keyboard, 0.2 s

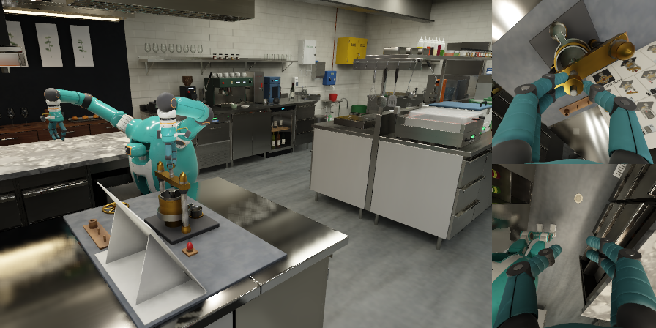R -1046 400 1784, 0 100 1, -90 -1 43, 37, tips 0 -28 145, 12 26 147, -12 27 147. L -288 372 1193, 0 100 0, 11 0 -99, 20, tips 0 20 145, 12 -16 146, -12 -17 146. Base. Camera 658, 0 30 95, 100 0 0

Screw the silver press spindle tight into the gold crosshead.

L> e22 x15
